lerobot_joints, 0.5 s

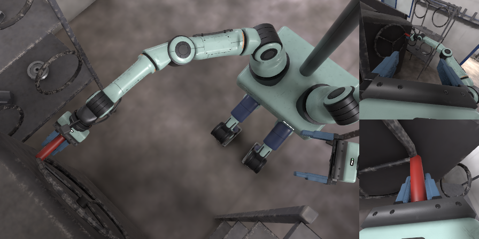R joints 30 52 54 39 96 -28 -4, 677 -433 880, 87 -23 -44, 0 -89 46, 30. L joints -8 -33 -14 126 63 61 85, 235 135 1088, 49 -86 -12, -85 -51 16, 94. Torso joints 161. Camera 566 13 1880, -22 -20 -95, -68 73 1
{"right_j1.pos": 30.3, "right_j2.pos": 52.0, "right_j3.pos": 54.4, "right_j4.pos": 39.1, "right_j5.pos": 95.7, "right_j6.pos": -27.6, "right_j7.pos": -4.3, "right_grip.pos": 32, "left_j1.pos": -8.1, "left_j2.pos": -33.0, "left_j3.pos": -14.1, "left_j4.pos": 125.7, "left_j5.pos": 63.2, "left_j6.pos": 61.4, "left_j7.pos": 85.2, "left_grip.pos": 100, "t1.pos": 161.0}

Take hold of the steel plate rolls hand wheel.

{"right_j1.pos": 31.1, "right_j2.pos": 63.4, "right_j3.pos": 42.4, "right_j4.pos": 37.3, "right_j5.pos": 78.3, "right_j6.pos": -14.8, "right_j7.pos": 14.4, "right_grip.pos": 0, "left_j1.pos": -8.0, "left_j2.pos": -33.0, "left_j3.pos": -14.1, "left_j4.pos": 125.6, "left_j5.pos": 63.2, "left_j6.pos": 61.5, "left_j7.pos": 85.2, "left_grip.pos": 100, "t1.pos": 160.9}
